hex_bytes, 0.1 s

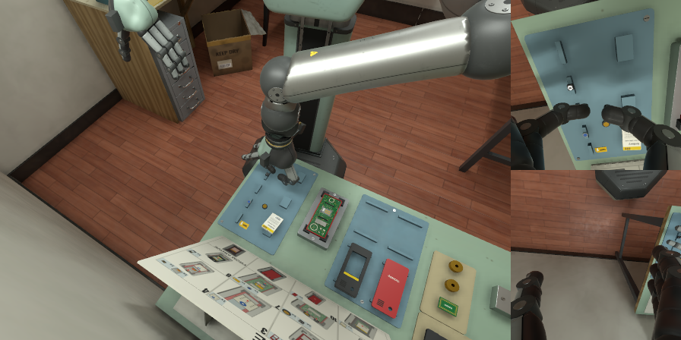R -259 374 554, 0 100 0, 93 0 -36, 126, tips 0 -75 145, 23 74 147, 0 74 147, -23 74 147. L 28 608 376, -1 100 0, 70 1 -72, 12, tips 0 16 129, 23 -102 129, 0 -14 131, -23 -100 131. Base. Camera 660, -4 84 54, 100 5 0

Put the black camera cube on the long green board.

80080080080080080000080080080080080080080080080080080080082675C8487FC8126FFE78800800800800800800800800800800800800800800800
